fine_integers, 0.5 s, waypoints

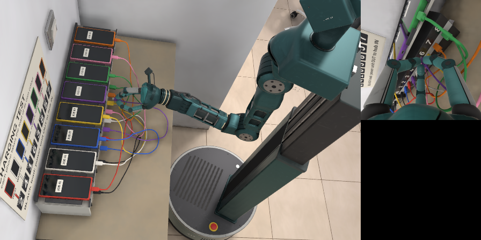R 531 126 100, 86 36 -37, -34 -14 -93, 7, tips 0 -8 149, 12 7 151, -12 7 151. Base. Camera 205 733 1228, 7 -49 -87, -89 -41 17
53138,12640,10045,-16840,11243,-7604,736,0,-849,14927,1175,678,15109,-1203,694,15129,0,0,0

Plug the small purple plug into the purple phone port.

54749,13292,7502,-16851,11258,-7602,0,0,-749,14927,454,224,14717,-477,237,14733,-7,1,-1
